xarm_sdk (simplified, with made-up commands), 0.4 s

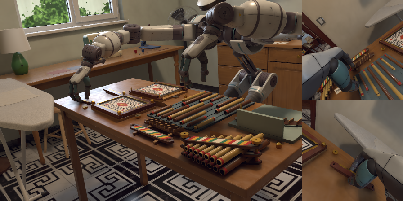R 1041 -150 826, 0 0 -100, 98 18 0, 22, tips 21 36 153, 30 78 155, 6 79 154. L 817 507 977, 0 0 -100, -100 -1 0, 58, tips 22 -19 153, 30 -97 155, 6 -97 155. Base. Camera 1543 1336 1265, -50 -81 -31, -82 56 -10
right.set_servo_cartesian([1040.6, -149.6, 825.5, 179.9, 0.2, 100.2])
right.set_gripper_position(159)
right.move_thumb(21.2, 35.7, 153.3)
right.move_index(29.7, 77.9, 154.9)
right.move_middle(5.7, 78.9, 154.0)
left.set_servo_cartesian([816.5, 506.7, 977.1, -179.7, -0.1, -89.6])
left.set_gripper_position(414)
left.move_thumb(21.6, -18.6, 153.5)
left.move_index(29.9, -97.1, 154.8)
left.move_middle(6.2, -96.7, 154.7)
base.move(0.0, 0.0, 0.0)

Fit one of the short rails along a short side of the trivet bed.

right.set_servo_cartesian([1040.6, -149.7, 831.2, 179.9, 0.2, 100.3])
right.set_gripper_position(38)
right.move_thumb(22.2, 50.7, 149.3)
right.move_index(29.7, 68.9, 152.0)
right.move_middle(5.6, 73.7, 152.2)
left.set_gripper_position(412)
left.move_thumb(21.5, -18.9, 153.4)
left.move_index(30.0, -96.9, 154.8)
left.move_middle(6.2, -96.6, 154.8)
base.move(0.1, 0.0, 0.0)
